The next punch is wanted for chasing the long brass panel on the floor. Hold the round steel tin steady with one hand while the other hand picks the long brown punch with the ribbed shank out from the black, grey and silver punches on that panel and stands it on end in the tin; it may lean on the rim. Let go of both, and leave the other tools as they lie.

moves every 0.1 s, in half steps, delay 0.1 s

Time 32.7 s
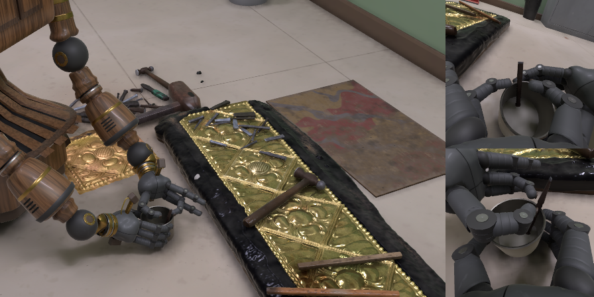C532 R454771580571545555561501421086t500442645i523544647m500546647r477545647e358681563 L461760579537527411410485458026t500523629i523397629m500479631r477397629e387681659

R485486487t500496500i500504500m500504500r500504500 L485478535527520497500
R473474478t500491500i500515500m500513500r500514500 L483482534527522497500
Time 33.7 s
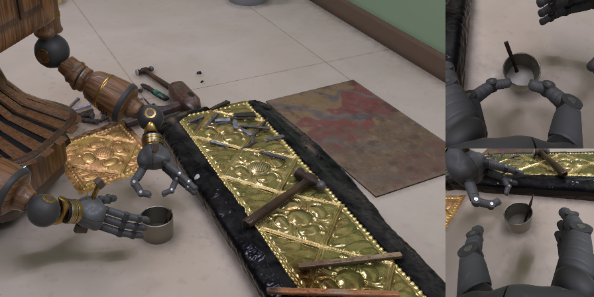C532 R436748567570546554561501421126t500424645i523573647m500574646r477573647e324682563 L454757594511561421401500486026t500523629i523397629m500479631r477397629e377683668

R491480492 L500500500
R498492499
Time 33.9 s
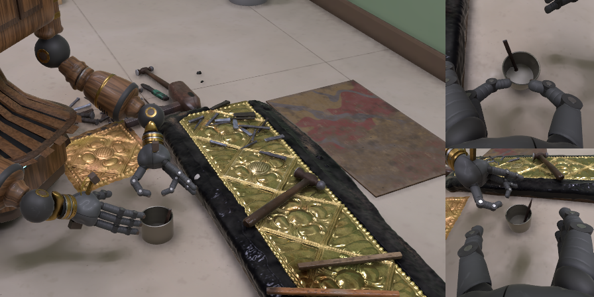C532 R434744565570546554561501421126t500424644i523574646m500574646r477574646e320681561 L454757594510561422401500487026t500523629i523397629m500479631r477397629e377683668

hold
hold
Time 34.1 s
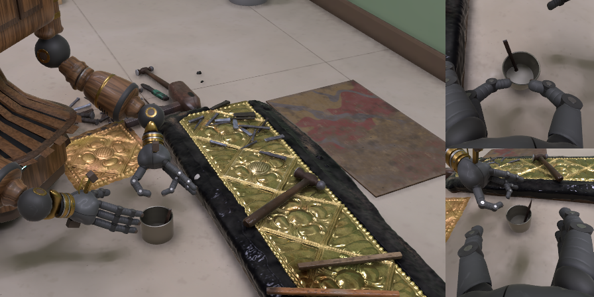C532 R434743565570546554561501421126t500424644i523574646m500574646r477574646e320681562 L454757594510561422401500487026t500523629i523397629m500479631r477397629e377683668

hold
Lt500505505i500503503m500495505r500503503
Lt500518514i500512509m500480514r500512509
Lt500537517i500522514m500461516r500519513
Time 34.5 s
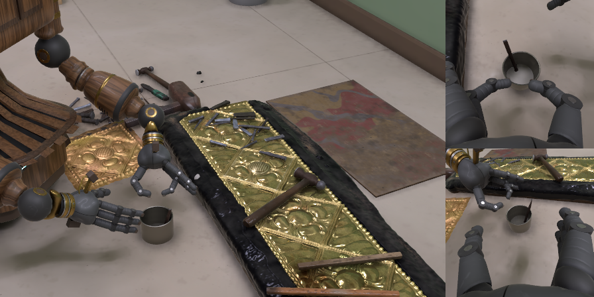C532 R434743565570545555561501421126t500424644i523574646m500574646r477574646e320681562 L454757594510561422401500487028t500524630i523398629m500478632r477398629e377683668

Lt500545511i500522513m500456510r500524514
Lt500534503i500517509m500471503r500518509
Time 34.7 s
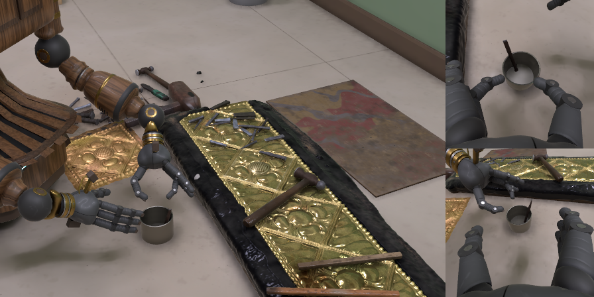C532 R434743565570545555561501421126t500424644i523574646m500574646r477574646e320681562 L454757594510561422401500487078t500547645i523413640m500451647r477411639e377683668

Lt500520498i500510505r500511505
Lt500509498m500493499
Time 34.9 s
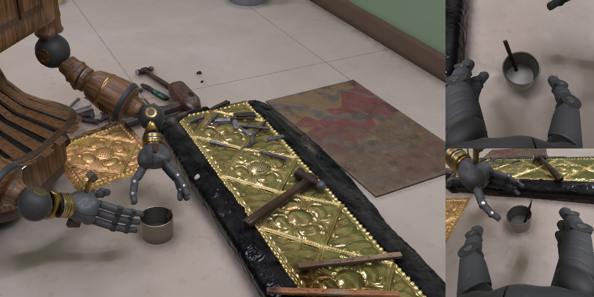C532 R434743565571545555561501421126t500424644i523574646m500574646r477574646e320681562 L454757594510561422401500487120t500569647i523422645m500431648r477423645e377683668

hold
L500502500t500498499i500504500m500502499r500504500
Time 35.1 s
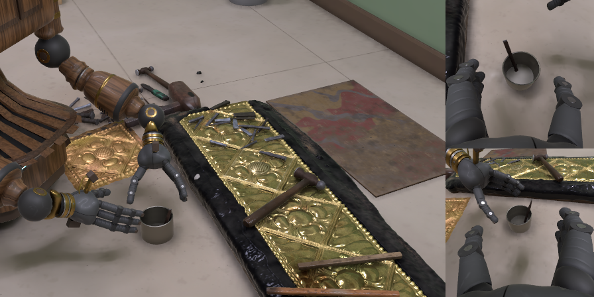C532 R434743565571545555561501421126t500424644i523574646m500574646r477574646e320681562 L454757594510561422401500487126t500573646i523425646m500429647r477425646e377683668

L499512493t500496499i500505500r500506500
L502524485501500498500t500496500i500505500r500505500
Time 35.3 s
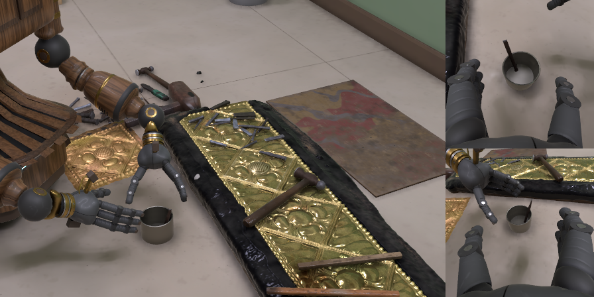C532 R434743565571545555561501421126t500424644i523574646m500574646r477574646e320681562 L454757594510561422401500487126t500573645i523428647m500429647r477428647e378683668

L501532478t500496500i500505500m500504500r500505500
L503536474t500499500i500501500m500501500r500501500
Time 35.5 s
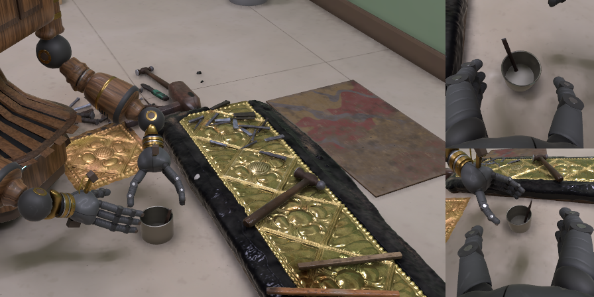C532 R434743565571545555561501421126t500424644i523574646m500574646r477574646e320681562 L454761592510562422401500487121t500570645i523431647m500432647r477432647e380683665

L503534474t500496502i500501501m500502501r500502501
L505528475t500499500i500499500m500499500r500501500
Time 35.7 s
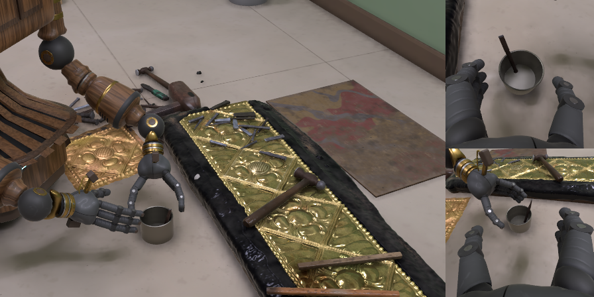C532 R434743565571545555561501421126t500424644i523574646m500574646r477574646e320681562 L454764589510561422401500487118t500569645i523433647m500433647r477433647e381682664

L503524479t500497501i500502500m500502500r500503500
L502518485t500495501i500504500m500504500r500504500
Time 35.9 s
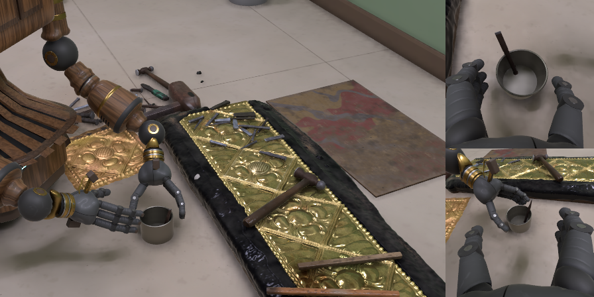C532 R434743565570545554561501421126t500424644i523574646m500574646r477574646e320681562 L455768586510561422401500487117t500568646i523433647m500433647r477434647e386682660

L500510491t500500499i500501500m500501500r500500499
Lt500499500r500499500
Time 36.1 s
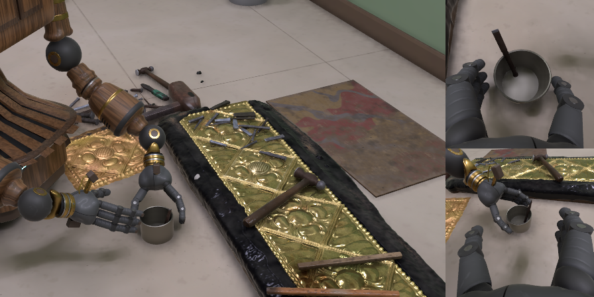C532 R434743565570545555561501421126t500424644i523574646m500574646r477574646e320681562 L455770585510561422401500487112t500566646i523435647m500436647r477437647e388681659

Lt500502499r500498500
Li500500499
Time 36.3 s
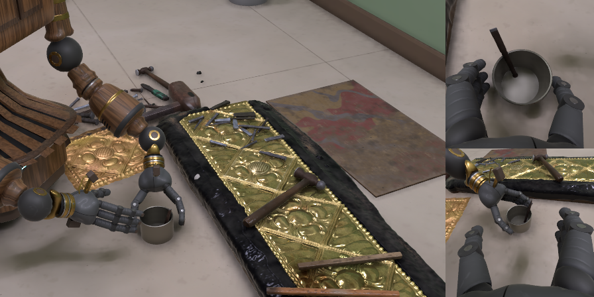C532 R434743565571545555561501421126t500424644i523574646m500574646r477574646e320681562 L455770584510562422401500487114t500567646i523434647m500435647r477435647e388681659

Lt500498499i500502499m500502499r500503500
Lt500489500i500510500m500511500r500512500
Lt500489500i500512500m500511500
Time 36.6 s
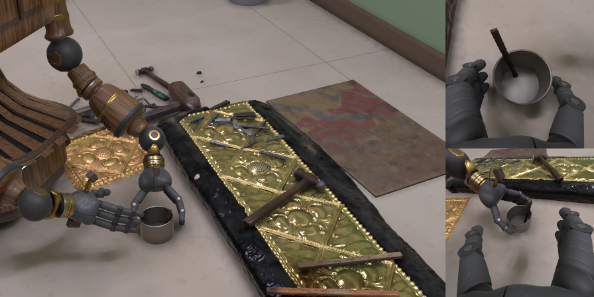C532 R434743565570545555561501421126t500424644i523574646m500574646r477574646e320681562 L455770584510562422401500487111t500565645i523436647m500436647r477437647e388681659

Lt500491500i500512500m500511500r500511500
Lt500494500i500511500m500511500r500511500
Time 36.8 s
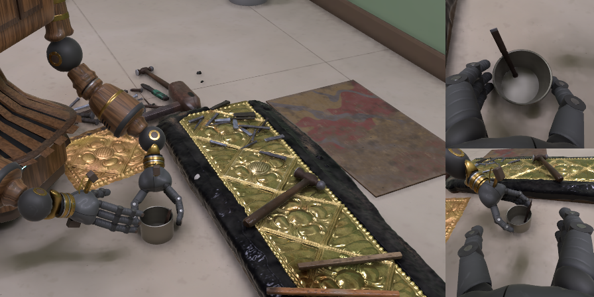C532 R434743565570545555561501421126t500424644i523574646m500574646r477574646e320681562 L455770584510562422401500487094t500557646i523446647m500446647r477446647e388681659

Lt500495500i500512500m500511500r500512500
Lt500507499i500512500m500511500r500512500
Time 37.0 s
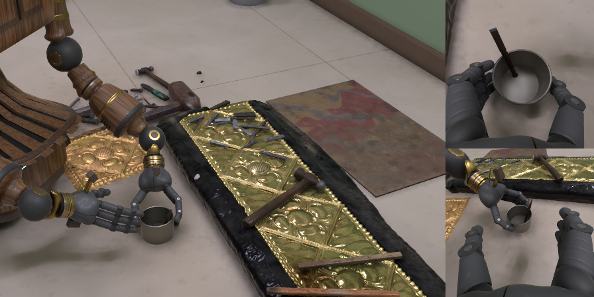C532 R434743565571545555561501421126t500424644i523574646m500574646r477574646e320681562 L455770584510562422401500487087t500555646i523451647m500451647r477452647e388681659

Lt500503500i500499500m500499500r500499500
Lt500495501i500498500m500499500r500498500
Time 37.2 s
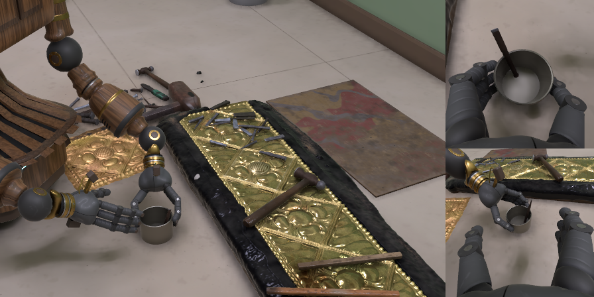C532 R434743565570545555561501421126t500424644i523574646m500574646r477574646e320681562 L455770584510562422401500487086t500559645i523456647m500455647r477457647e388681659

Lt500488501i500501500m500501500r500501500
Lt500482500i500509500m500509500r500508500
